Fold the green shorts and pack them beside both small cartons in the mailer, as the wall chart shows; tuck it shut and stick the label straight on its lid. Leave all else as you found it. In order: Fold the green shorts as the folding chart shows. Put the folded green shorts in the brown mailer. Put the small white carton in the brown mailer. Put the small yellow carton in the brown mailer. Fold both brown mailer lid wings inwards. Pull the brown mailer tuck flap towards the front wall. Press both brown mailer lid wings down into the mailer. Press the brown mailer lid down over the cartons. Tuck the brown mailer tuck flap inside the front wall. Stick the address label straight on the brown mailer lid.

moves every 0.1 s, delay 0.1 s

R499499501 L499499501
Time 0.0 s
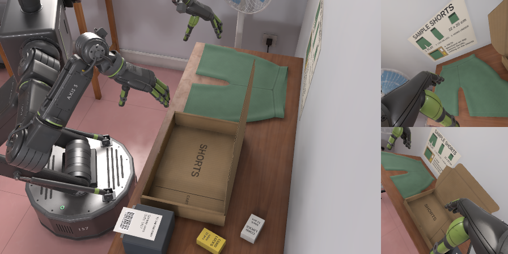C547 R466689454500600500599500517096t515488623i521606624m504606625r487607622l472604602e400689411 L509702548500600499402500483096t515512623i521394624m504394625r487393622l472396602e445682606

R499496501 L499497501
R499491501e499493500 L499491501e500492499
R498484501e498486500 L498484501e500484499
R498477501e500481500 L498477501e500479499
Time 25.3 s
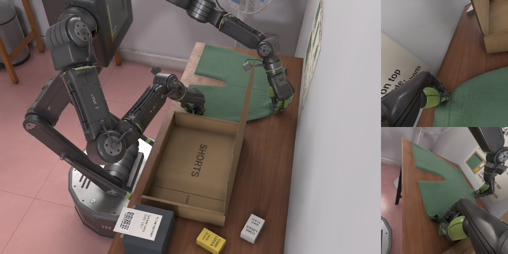C547 R499758512500600500584500554000t515544622i518559625m504558625r487554623l472555609e439714433 L576758515500600499451501587000t514450623i522447626m503451625r488453622l473451610e508695584

Rt505527485
Rr500498499l500499500
Rt502528484
Rm500489495r500498499
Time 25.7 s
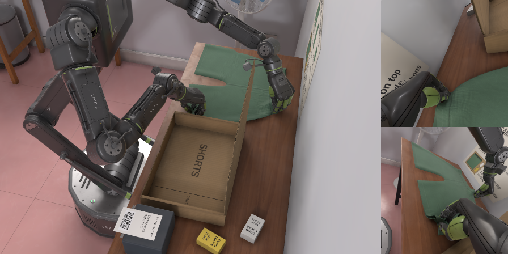C547 R499758512500600500584500554000t518543622i526557626m504558625r487554622l472554609e440714433 L576758515500600499451501587000t515450624i522447626m505451625r488453622l473451610e508695584

L498501501t505470484i497520491m500508496l500499500
Rt502529484 L498499501t503486493i498512495m500502498r500496500l499496500
Rr501498500 L498496501t501507500i499500498m499494500r500493500l499493500
L498493501t501511500i499496499m499492500r500493499l500491500
L499490501t500514501i499496499m499492501r500492500l500492500
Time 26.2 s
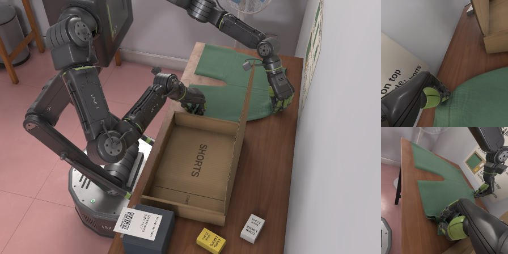C547 R500758512500600500584500554000t518543622i526557626m504558625r487553622l472554609e439714433 L575757516500600500451500587000t515452623i522444626m505449624r488448622l472446609e508695585

L499490501m500494501r500493500l500494500
L498492502t499512501i499493500m500492500r500491500l500493500
L497494503i500494500m500493500r500493500l500493500
L497495503500501500500t500510500i500490500m500490500r500490500l501491500
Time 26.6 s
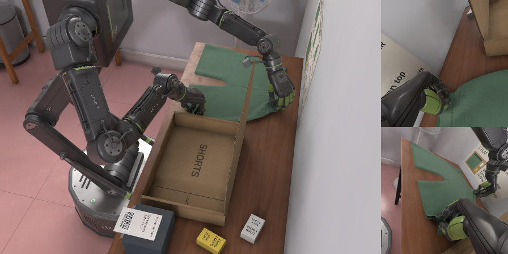C547 R500758512500600500584500554000t518543622i526557626m504558625r488553622l472554609e439714433 L575754516500600500451500587014t515467624i521439625m504439625r488438621l472437609e509695587

L495496503500503500500t500510500i500491500m500491500r500491500l500491500
L494496504499503500500t500509500i500491500m500492500r500491500l500491500e501499509
L494497505499503500500t500510500i500490500m500490500r500490500l500490500
L494497505499504500500t500508500i500492500m500492500r500492500l500492500
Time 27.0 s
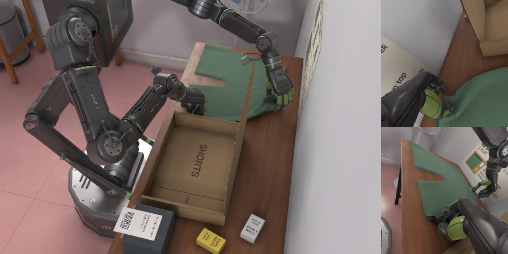C547 R499758512500600500584500554000t518543622i526557626m504558625r488553622l472554609e439714433 L573753517500600499454501589033t515477624i521429625m504429625r488428621l472427610e509695590

L493499505499504500500t500510500i500491500m500491500r500491500l501493500
L494499504499504499500t500508500i500493500m500493500r500493500l500493500
L495499503500503499500t500508500i500493500m500493500r500493500l500493500
L496499503500502500500i500496500
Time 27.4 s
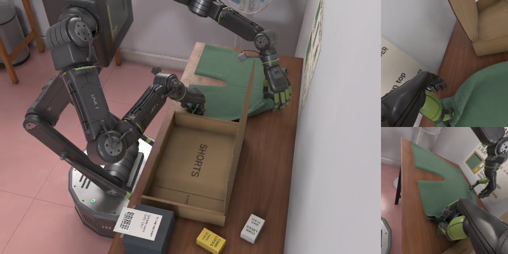C547 R499758512500600500584500554000t518543622i526557626m504558625r488553622l472554609e439714433 L571752519501600498459502591055t515488624i521418626m504418625r488417621l473416610e508695594

hold
hold
hold
L499502501500498500500t500499500r500504500l500503500
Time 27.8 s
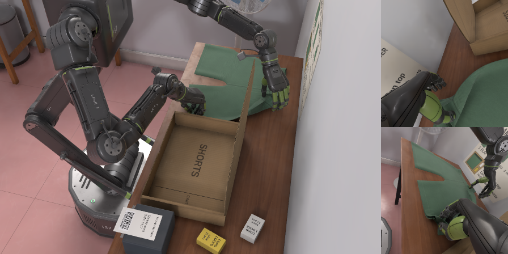C547 R499758512500600500584500553000t518543622i526557626m504558625r488553622l472554609e439714433 L570752519501600498461502592064t515493624i521414626m504414625r488413621l472411609e508696595

L498504502500496500500t501493500i500503500m500502500r500506500l500505500
L497505503501496500500t500497500m500503500r500502500l500502499
L498505503501496500500t500492500i500504500r500503500l500502499
L499504503500496500500t500499500m500503500r500501500l500500499
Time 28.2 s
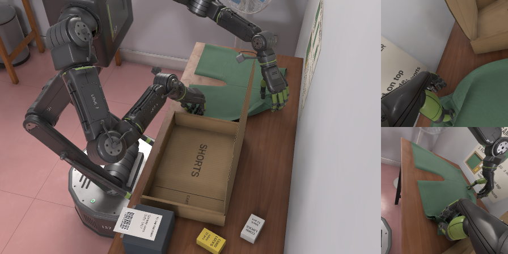C547 R499758512500600500584500553000t518543622i526557626m504558625r488553622l472554609e439714433 L570755520501600499455501589056t515488625i521417626m504416625r488417621l473416609e508697596

L498504503500496500500t500493500i500504500r500504500l500504500
L498503503500497500500t500501500m500504500r500501500l500501500
L498501502500498500500t500494500i500503500m500502500r500504500l500504501
L498500502500498500500t500499500i500504500m500504500
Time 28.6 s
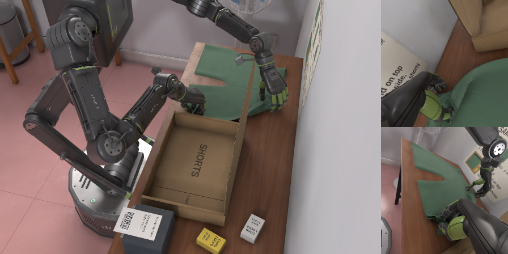C547 R499758512500600500584500553000t518543622i526557626m504558625r488553622l472554609e439714433 L569756521501600499451501587049t515484625i521421626m504420625r488420621l473419609e507698597

Lt501492499i500505500m500502500r500505500l500505500
L499500502500499500500t502479495i500512498m500507499r500505500l500505500
L499500502501498500500t503466490i499518496m500510498r500505500l500505500
L498500502t503468488i499518495m500512497r500505500l500505500
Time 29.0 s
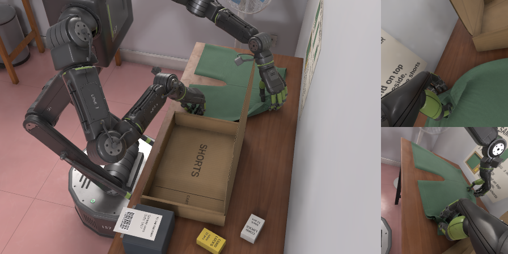C547 R499758512500600500584500553000t518543622i526557626m504558625r488552622l472554609e439714433 L569757522500600500449500586018t517463620i521434624m504427624r488427621l472425609e507698598

L498499502500499500500i500514497m500510498r500507500l500506500
Lt501489496i500511498m500509499r500508500l500507500
L499499502500499500500i500512496l500506500
Lt501487495i499515495m500506499r500506500l500506500
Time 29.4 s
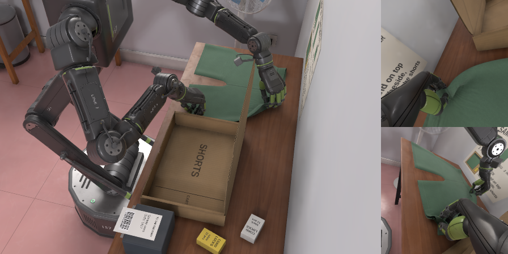C547 R499758512500600500584500553000t518543622i526557626m504558625r488552622l472554609e439714433 L569757522500600500448500585000t517452617i521438624m504437623r488434621l472432609e507698599

L499500502500499500500t501486494i499516495m500506499r500505500l500505500
Li499517494r500504500l500504500
Lt502485493i500519494m500505499r500503500l500504500
L499499501t502484492i500520493m501505498r500503500
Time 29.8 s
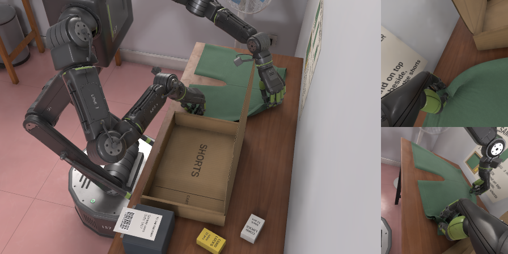C547 R499758512500600500584500553000t518543622i526557626m504558625r488552622l472554609e439714433 L569757523500600500447500585000t517450618i520437625m504441623r488440621l472438609e507699599

L499499502m501506499r500503500l500502500
Lt501483490i498521492m500506498r500503500l500502500
Lt501482490m500506498l500502500
Li498522492m500506498r500502500l500502500
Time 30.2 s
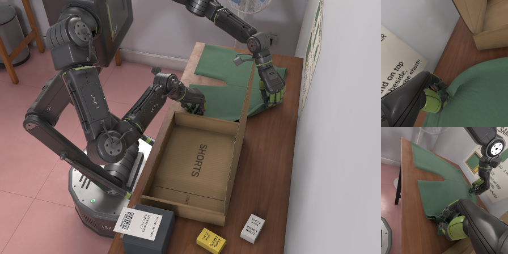C547 R499758512500600500584500553000t518543622i526557626m504558625r488552622l472554609e439714433 L569757523500600500447500585000t518451619i522438626m504443623r488444621l472442609e506699600

Li498522492
Lt501481490l500501500
R499499501 L499498500t500480489i496522491m500506497r500501500l500502500
R499496501 L499496500i497523491r500501500
R500492501l500499500 L499494500t501480489
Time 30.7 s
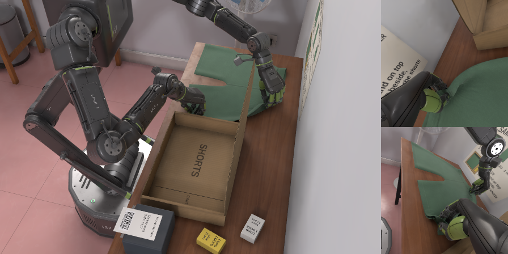C547 R499758512500600500584500554000t518543622i526558626m504558625r488552622l472554609e440714433 L568757523500600500447500585000t518451619i521438626m504444623r488446621l472444609e507698600

R500489501 L499492501r500501500
R500486502 L500490501m501506498l501501500
R500483504500499499500 L500489501t501480489r500501500
R500480506 L500487501i493522491
